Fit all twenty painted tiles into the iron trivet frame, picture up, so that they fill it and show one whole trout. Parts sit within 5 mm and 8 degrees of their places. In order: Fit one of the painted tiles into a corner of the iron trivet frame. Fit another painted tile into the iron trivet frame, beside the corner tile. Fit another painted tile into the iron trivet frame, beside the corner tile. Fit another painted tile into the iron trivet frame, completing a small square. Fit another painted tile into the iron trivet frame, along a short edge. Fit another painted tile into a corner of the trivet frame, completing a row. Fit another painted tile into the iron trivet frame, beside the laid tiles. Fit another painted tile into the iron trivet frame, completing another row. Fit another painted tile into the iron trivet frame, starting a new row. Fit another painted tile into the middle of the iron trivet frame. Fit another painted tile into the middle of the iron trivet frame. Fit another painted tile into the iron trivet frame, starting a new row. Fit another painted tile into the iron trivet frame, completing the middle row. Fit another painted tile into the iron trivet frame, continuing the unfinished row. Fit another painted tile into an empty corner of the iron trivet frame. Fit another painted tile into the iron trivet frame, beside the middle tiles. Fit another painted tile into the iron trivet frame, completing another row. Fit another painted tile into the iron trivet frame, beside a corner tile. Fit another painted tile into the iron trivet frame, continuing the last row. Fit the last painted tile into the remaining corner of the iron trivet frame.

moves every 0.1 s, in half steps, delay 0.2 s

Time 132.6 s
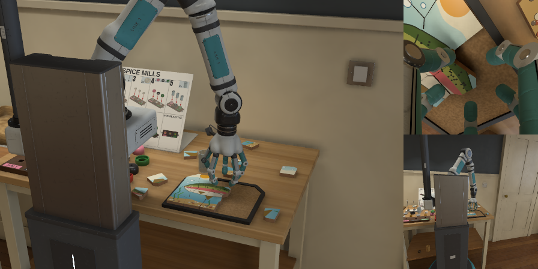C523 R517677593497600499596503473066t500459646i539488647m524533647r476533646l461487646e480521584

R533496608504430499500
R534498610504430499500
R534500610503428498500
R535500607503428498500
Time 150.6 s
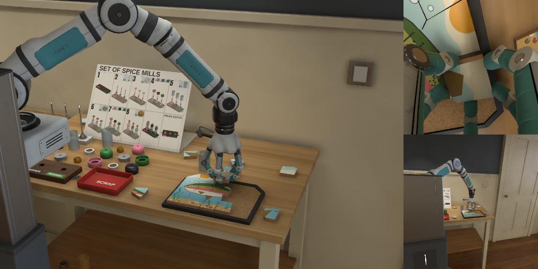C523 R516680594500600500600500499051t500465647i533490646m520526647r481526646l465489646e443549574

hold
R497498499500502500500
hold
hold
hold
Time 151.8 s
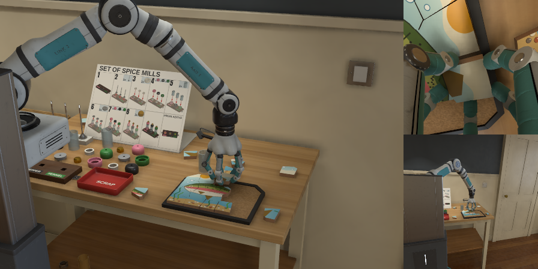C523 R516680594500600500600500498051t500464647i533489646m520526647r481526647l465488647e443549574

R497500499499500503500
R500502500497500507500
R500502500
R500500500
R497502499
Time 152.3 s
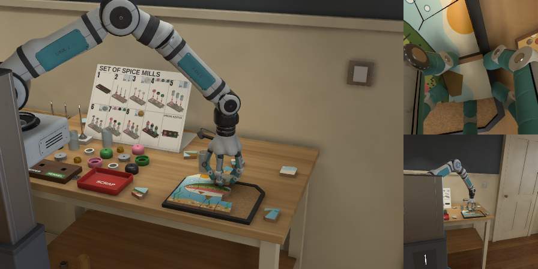C523 R516681594497600499600503498051t500464646i533489646m520526647r480526647l465488647e444551575

R496504498
R495504496
R495500496i489497496m491494496
R492498496
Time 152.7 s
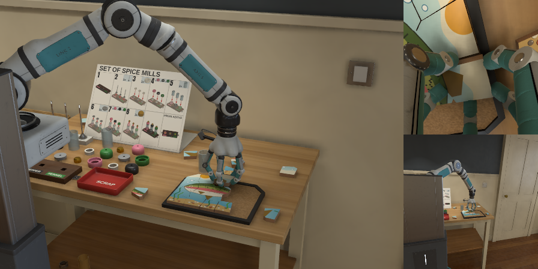C523 R516682594497600499600503498051t500464646i533489646m520526647r480526647l465488647e444551575

R491498494
hold
hold
hold
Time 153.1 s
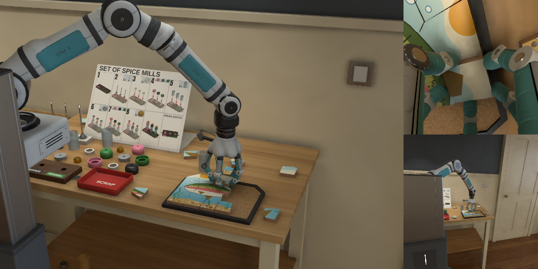C523 R515682593497600499600503498051t500464646i533489646m520526646r481526647l465489647e444551575

Rt500505499i494499499m495497499r504495498l507502498
Rt500499500i499500500m500499500r500499500l501500500
Ri501500500m500501500r499500500l499500500
Rr499500500
Rt500499500i500499500m500501500r499500500l499499500
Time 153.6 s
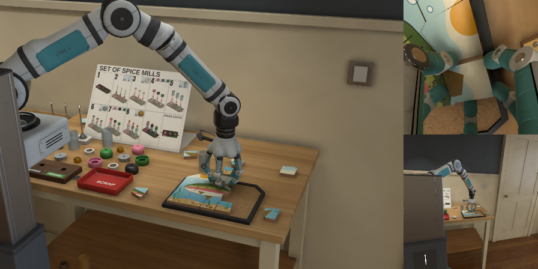C523 R515682593497600499600503498054t500463647i534490647m521527647r480527647l464489647e444551575

Ri501499500r499501500l499499500
Rt500495500i505497500m502504500r497504500l495498500
Rt500495500i507496500m504508499r495507499l493497500
R497498499i505497500
Rt500499500i502499500m502504500r498504500l495498500
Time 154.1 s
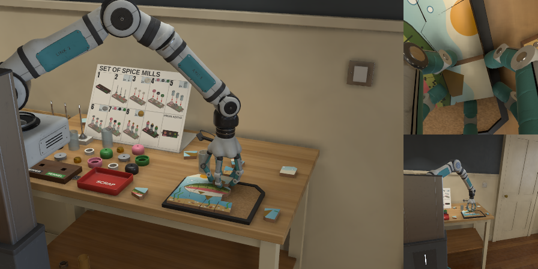C523 R515682593497600498600503498058t500461647i536489647m522529647r479529647l463488647e444551575

Rm501501500
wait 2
Rl500500499
Rl501500500
Rl502501500
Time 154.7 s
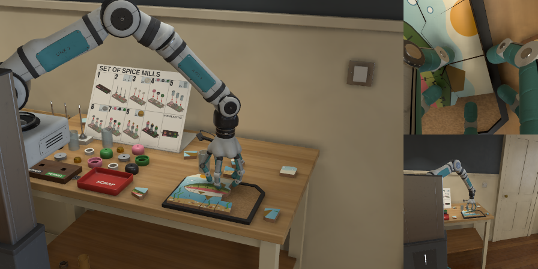C523 R515682593497600499600503498069t500458647i541486647m525535646r475535647l457486646e444551575

Rl503501500
R497492499t500502500i498501500m498498500r501498500l502501500
R497482499t500501500i500501500m500500501r500499500
R499476506500496500500t500504499i495502499m497496499r504495498l504501499
R505472518502492499500t500501500i499501500m499499500r501499500l501500500
R513478544502482499500
R520488571502470499500l501501501
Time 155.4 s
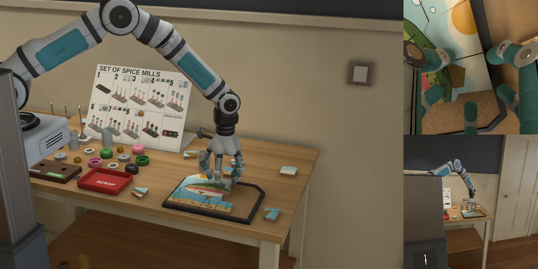C523 R515679594497600499600503500064t500460646i538488646m524533646r477532646l460487646e443549575

R526494591502462499500
R531498602501456497500
R533502601502456496500l501500500
R529504596503458498500
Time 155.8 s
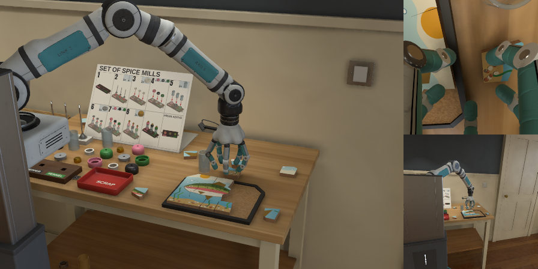C523 R520677608498600499598502520065t500460647i538488646m524533647r477533647l461488647e444554581

R523506576503466498500
R515510550501478497500
R506508527501488497500
R501502509502496499500
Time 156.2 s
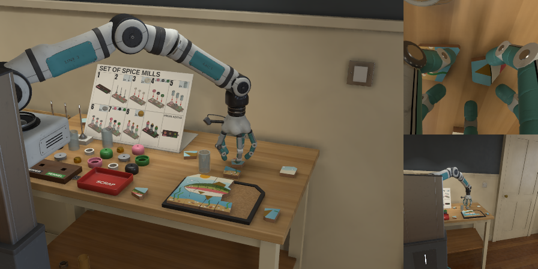C523 R527679631500600500586501551065t500460647i538488646m524533647r477533647l461488647e446569592

hold
hold
hold
R497516499t500504500i497501500m498497500r502497500l504501500
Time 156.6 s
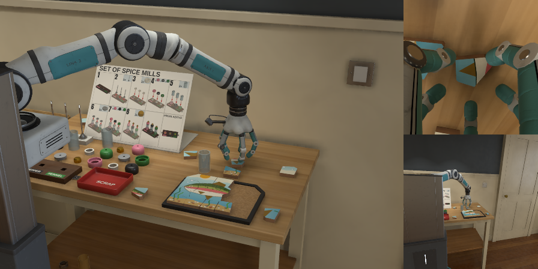C523 R528680633500600500584500554065t500460647i538488646m524533647r477533647l461488647e446571592

R497532499t500505500i495501500m497496500r503496500l505502500
R497534499t500505500m497496500r503496500l505502500
R497524499t500505500i495501500m497496500r503495500l505502500
R497512499t500505500i496501500m497496500r503495500l505501500
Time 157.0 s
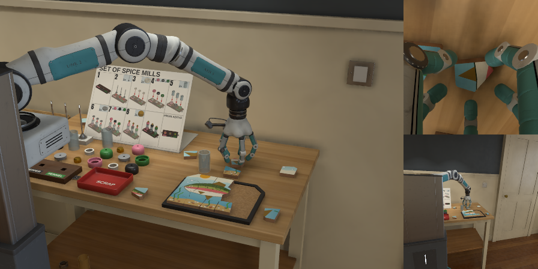C523 R528684633500600500584500554058t500464647i535489646m522530647r478530647l465489647e447575593

Rt500505500i496502500m497496500r503495500l505501500
Rt500505500i500501500m497496500r501500500l505502500
Rt500505500m497496500l505502500
Rt500500499m497496500l505502500
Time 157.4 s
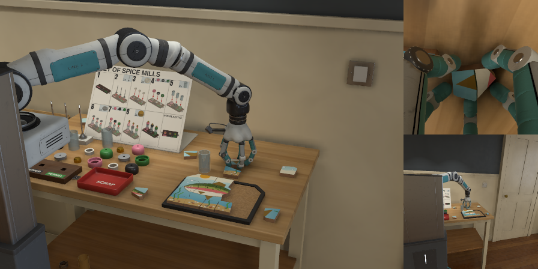C523 R528687633500600500584500554047t500470647i532489647m518526647r480526647l470490647e447576593

Rt500499500m497496500r500499499l506502500
Rt500503499i496501499m498498499r503495498l503501498
Rt500507498i491502497m496494496r506492496l508502496
Rt500510496i487504495m493490494r508489495l512504494
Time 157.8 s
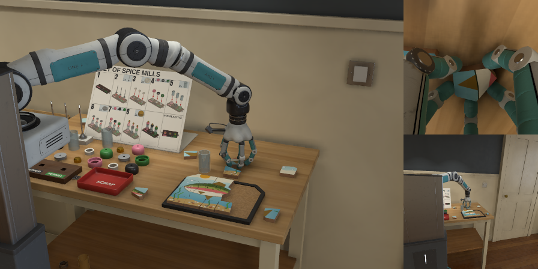C523 R528687633500600500584500554045t500471647i533489647m517523647r480527647l474492648e447576593

R496494498t500509496i487505495m492489494r508489495l513504494
R498484497m493490495
R498472494r508489495
R494460477500502500500t500508497m492490495
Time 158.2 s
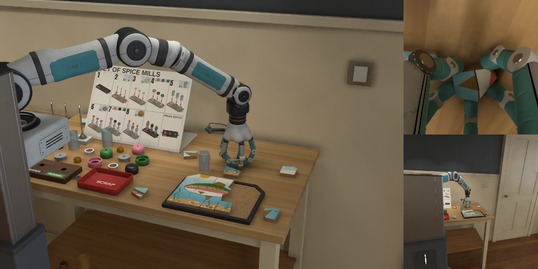C523 R528687633500600500584500554041t500473646i531489646m516522646r481526646l475492646e447576593

R490452454500504500500i488506495
R487462421500508500500
R483480398500510500500
R483488386500510500500
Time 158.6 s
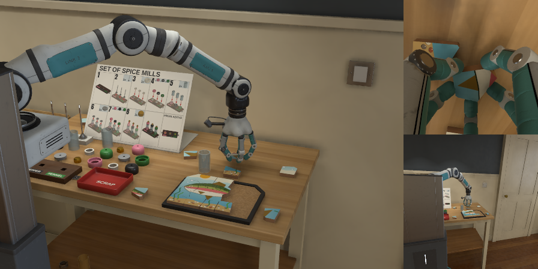C523 R527678623500600500586500551041t500473646i531489646m516522646r482526646l475492646e446563588

R483490383500512500500
R482494381498512501500
R480498383498510501500i489507495l512503495
R481502384500510500500
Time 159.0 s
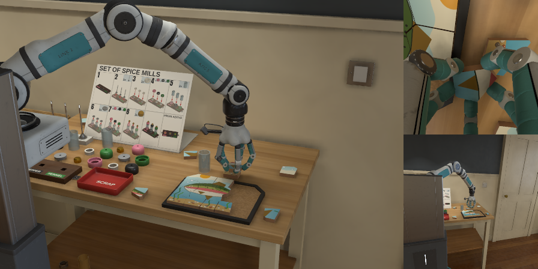C523 R523676597500600500590499543041t500473646i531489646m516522646r481526646l475492646e445552575

R482504389500512500500
R484504406498510501500
R488506429498506501500
R493510458500504500500
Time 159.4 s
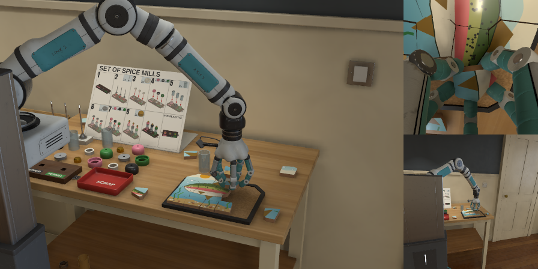C523 R520677573500600501593500536041t500473646i531490646m516523646r481526646l475492646e444547564

R497514485
R498510497
hold
hold
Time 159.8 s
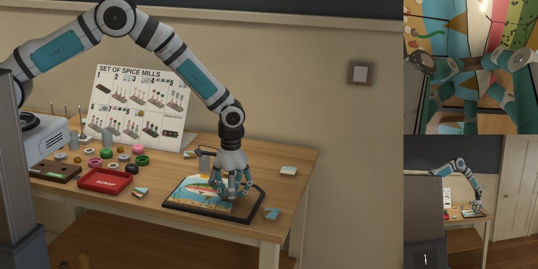C523 R519680568500600501594500534041t500473646i531490646m516523646r481526646l475492646e445548561

hold
R497500499500506500500
R497504499500510500500
R497506499500508500500i489508495m493490495l511504495
R497506499
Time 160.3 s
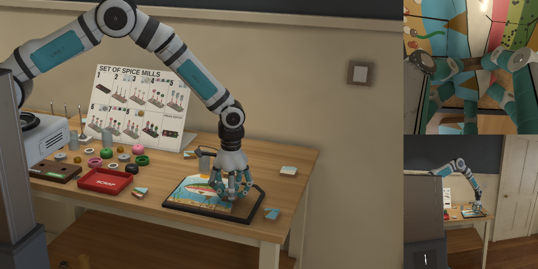C523 R519681568500600501595500531041t500473646i531490646m516523646r481526646l475492646e445548561

R494504499
R492500498
R489498498
R491498497
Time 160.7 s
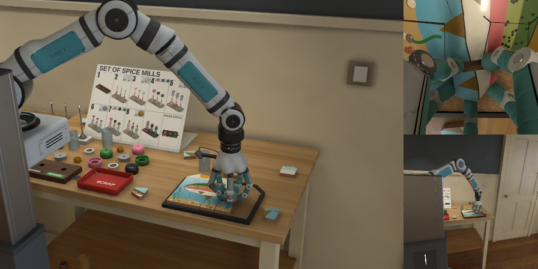C523 R519682568500600501596500529041t500474646i531490646m516523646r481526646l475492646e445549561

R493498497
hold
hold
Rt500506498i491506497m495493497r506491497l508503497
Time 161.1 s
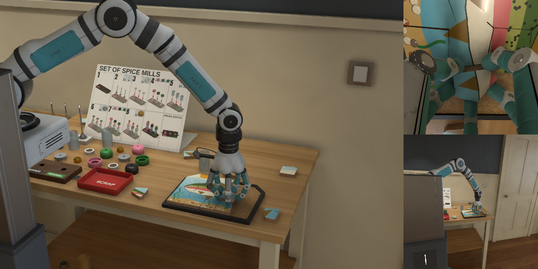C523 R517682567500600501596500529041t500474646i531490646m516523646r481526646l475492646e445548561

Rt500502499i497502499m498498499r502497499l503501499
Rt500499500i501500500m500500499r500500499l499500500
Rm500500499r500500499
Rt500499500i501500500r500500499
Rt500499500m501500500r499500500l499499500
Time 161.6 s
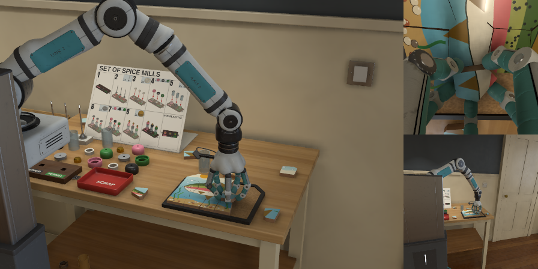C523 R517682567500600500596500529045t500472646i533490647m517524646r480527646l474492647e445548561

Rt500497500i503499500m502502500r498502500l497499500
Rt500492500i507498500m505506500r496506500l490496500
Rt500491500i509497500m505507500r496506500l488496500
R497498499i506498500m504505500r498504500l492497500
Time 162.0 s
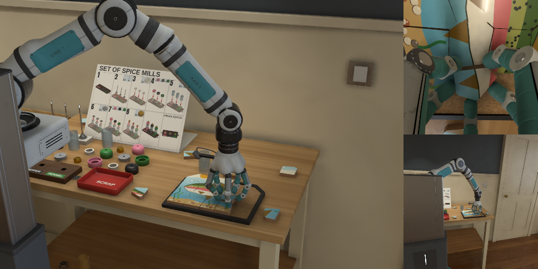C523 R517682567500600501596500529051t500469646i536489647m519526646r478529646l471491646e445548561

Ri502499500r499500500l495498500
Rr501499500
Rr501498500
Rl501500500
hold
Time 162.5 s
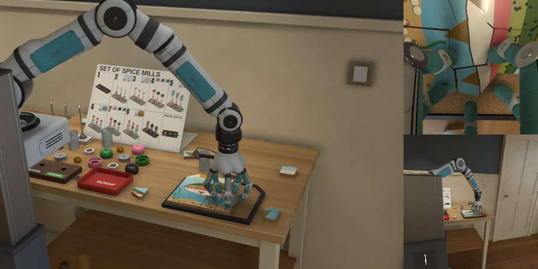C523 R517682567500600501596500529062t500462646i541487647m523531646r477532646l462488646e445548561

hold
R497486499t500496500i503499500m502502500r498502500l498499500
R498474504t500493500i507498500m504505500r496505500l494498500
R499474520t500492500i507497500m504506500r496506500l493498500
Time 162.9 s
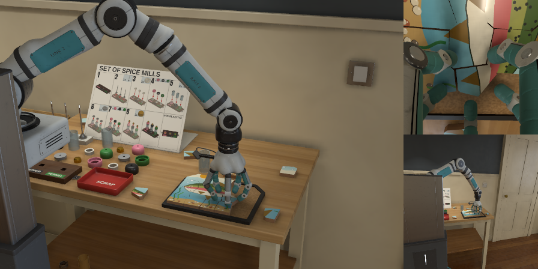C523 R517682567500600501596500529061t500462646i541487647m523531646r477531646l463488646e445548561

R502480542i504498500
R505486574i501500500
R507492602i499501500m501501500
R509498615i498501500
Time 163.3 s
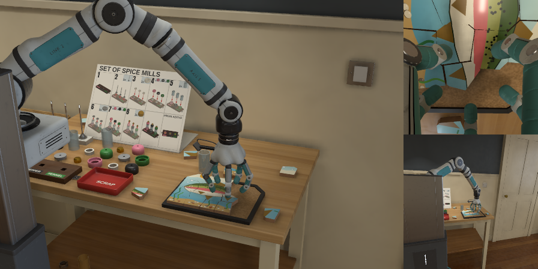C523 R518677577500600501596500529076t500454646i547485647m527537646r473537646l456486646e443546566

R508500618
R509502615i498500500
R508506604
R503510575i499500500
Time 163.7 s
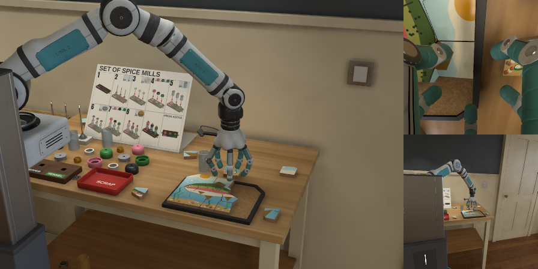C523 R520677603500600500596500529077t500453646i545485647m527538646r473537646l456486646e444552578

R500508546502502499500
R499504520
R499500506
hold
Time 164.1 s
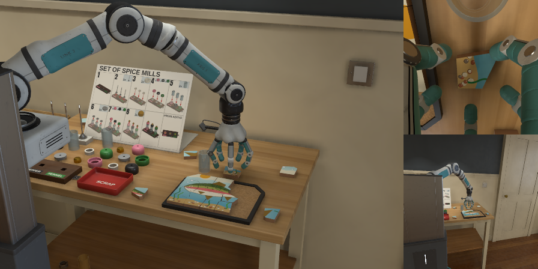C523 R521679615500600500596500528077t500453646i545485647m527538646r473537646l456486646e444557584

hold
R498516497t500501500i498501500m499499500r501499500l501500500
R498532497t500504500i495502500m497496500r503496500l504501500
R497534499
R497524499t500504500i495502500m497496500r502496500l504501500
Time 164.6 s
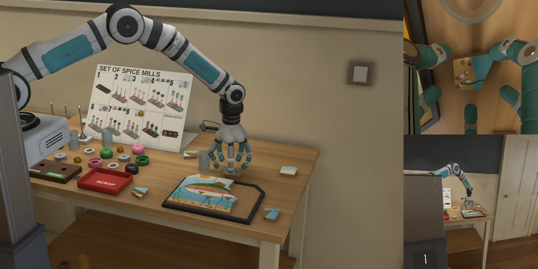C523 R521682615500600501596500528076t500454646i544486647m527537646r473537646l456486646e445560585

R497512499t500504500i495501500m497496500r502496500l504501500
Rt500504500i495501500m497496500r503497500l504501500
R499496498t500504500i495502500m497496500r501500500l504501500
Rt500504500i501500500m497496500r500501500l504501500
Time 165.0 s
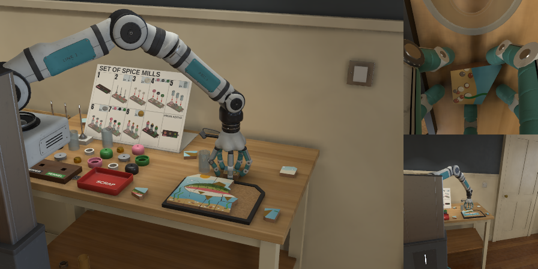C523 R521687615500600501596500528065t500459646i538487647m523532646r476532646l461487646e446562585

Rt500504500m497496500l504501500
Rt500504500m497496500l504501500
Rt500504500m497496500l504502500
Rt500504500m497496500l504502500
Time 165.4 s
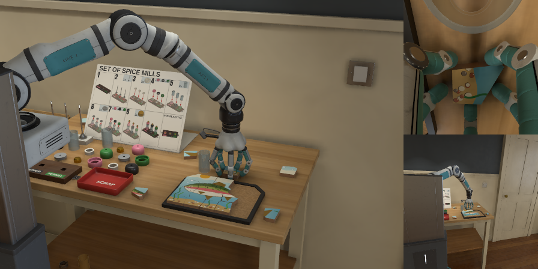C523 R522687615500600501596500528058t500464646i538487647m520527646r476533647l466489646e446562585

Rt500504500m497496500l504502500
Rt500499500m500501500l504501500
Rt500501500i497501499m498498499r501498500l501500500
Rt500504498i493503498m495493497r504494498l505501498
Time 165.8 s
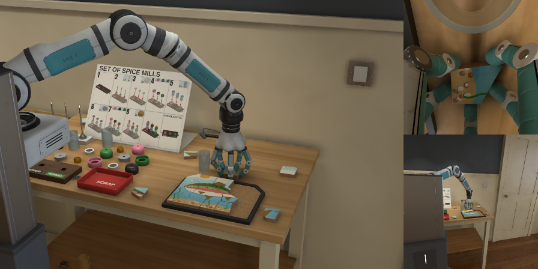C523 R522687615500600501596500528054t500467647i539487647m518525647r476533647l470490647e446562585

Rt500508497i488504496m492489495r507490497l510503496
R497496499t500509497i488504496m492489494r508490496l512504495
R496484498
R497470492i491505497
R499458474i492505497
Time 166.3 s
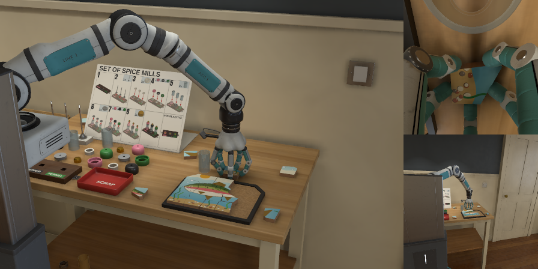C523 R521686615500600501596500528050t500469646i534487646m517524646r477531646l471490646e446561585

R502450450499500503500
R503460416501500504500
R505476390501500504500i493506497
R505490380502500506500
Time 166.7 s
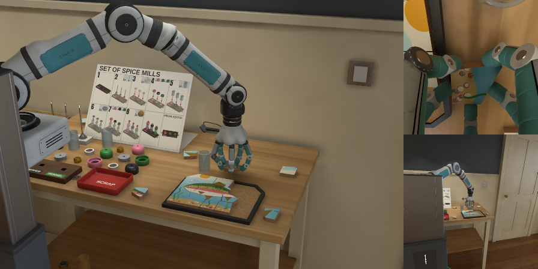C523 R522678607499600501596501528050t500469646i534487646m517524646r477532646l471490646e445556581

R504496378500502507500
R506498377499502506500
R506500377501500504500
R505506383501500504500i493507498r507490496l511504495
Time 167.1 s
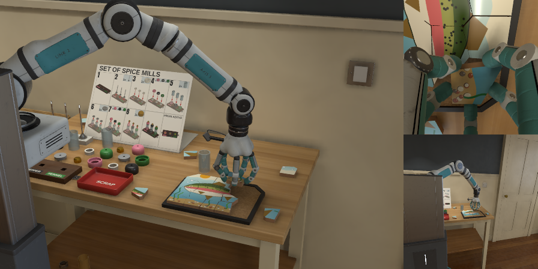C523 R523676580494600501596505527050t500469646i534487645m517524646r477532646l471490646e446552568

R504508393501502504500
R502510421501502504500
R501510451499500503500
R500504478
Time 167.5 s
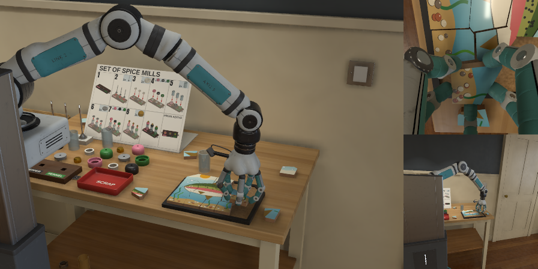C523 R525678554490599503596509527050t500469646i535488646m517524646r477531646l471490646e449555553

R498500494
hold
Rr507489496l510505496
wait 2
R497506499500496500500
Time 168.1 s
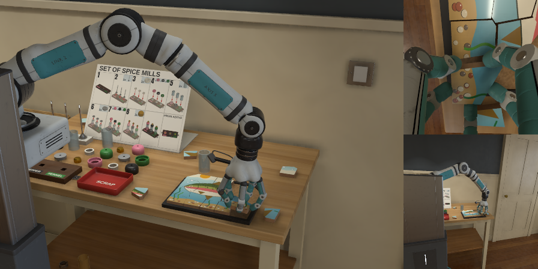C523 R525679551490599502596509527050t500470646i534488646m517524646r477531646l471491646e450556552

R497514499502492499500
R498514501
R498508501
R496504501
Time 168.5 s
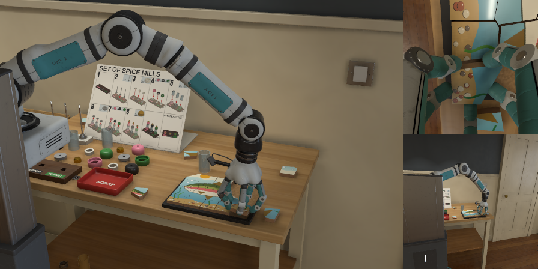C523 R525682551490599503595509530050t500470646i534488646m517524646r477531646l471491646e450557552

R493500500500498500500
R493498500
hold
hold
